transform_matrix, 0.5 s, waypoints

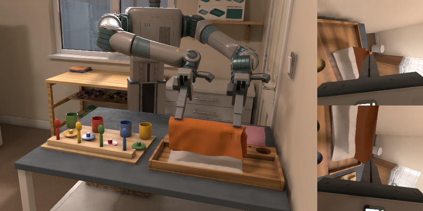R 846 -101 164, 69 -38 -62, 54 -30 78, 2. L 940 64 162, 68 -38 -62, 54 -30 78, 2. Base. Camera 1738 -414 505, -92 25 -30, 25 97 3
right matrix: 0.484 0.541 0.688 0.846 0.875 -0.303 -0.378 -0.101 0.004 0.784 -0.620 0.164; gripper: 0.002
left matrix: 0.488 0.544 0.682 0.940 0.873 -0.303 -0.383 0.064 -0.002 0.783 -0.623 0.162; gripper: 0.002
base: 0.000 0.000 0.000

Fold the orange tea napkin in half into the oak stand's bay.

right matrix: 0.486 0.487 0.726 0.880 0.874 -0.273 -0.403 -0.122 0.002 0.830 -0.558 0.154; gripper: 0.004
left matrix: 0.484 0.487 0.727 0.975 0.875 -0.270 -0.402 0.044 0.000 0.831 -0.557 0.152; gripper: 0.005
